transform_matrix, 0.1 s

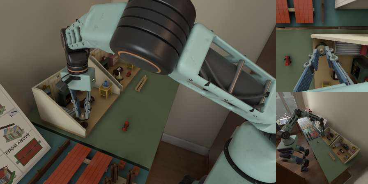R 561 167 82, -1 1 -100, 81 59 0, 22. Base. Camera 103 436 557, 50 -65 -58, -74 -66 10
matrix: -0.590 0.807 -0.005 0.561 0.807 0.590 0.005 0.167 0.007 -0.001 -1.000 0.082; gripper: 0.022
base: 0.000 0.000 0.000

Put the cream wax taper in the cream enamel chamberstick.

matrix: -0.591 0.807 -0.004 0.561 0.807 0.591 0.005 0.167 0.006 0.000 -1.000 0.089
